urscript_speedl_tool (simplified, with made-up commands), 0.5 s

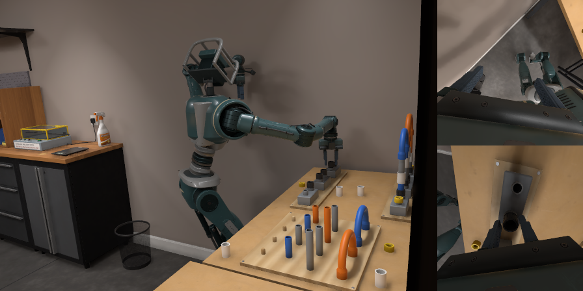R 531 511 1792, 1 100 -1, 99 -1 -14, 39. L 116 174 2140, 0 100 -1, 7 -1 -100, 110. Base. Camera 585, -2 21 98, 100 8 0

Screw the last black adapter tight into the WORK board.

right: speedl(in_tool([0.000, -0.001, 0.000, 0.00, 0.00, -1.97]), a=5)
right: rq_move(165)
left: speedl(in_tool([0.000, 0.000, 0.000, 0.00, 0.00, 0.00]), a=5)
left: rq_move(0)
set_base([0.000, 0.000, 0.000])
